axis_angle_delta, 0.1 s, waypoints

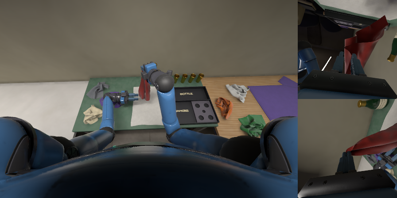R 532 28 514, 82 41 -40, -35 -18 -92, 2. L 505 95 237, 3 -100 -4, 100 3 0, 25. Base. Head 0 60. Camera 97 0 915, 50 0 -87, 0 -100 0

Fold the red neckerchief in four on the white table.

right position: 0.1 0.0 0.0; rotation: -0.47 0.88 0.00 0.6; gripper: 0.0
left position: 0.0 0.1 0.0; rotation: 0.51 -0.51 0.69 0.1
head: -0.9 -0.4
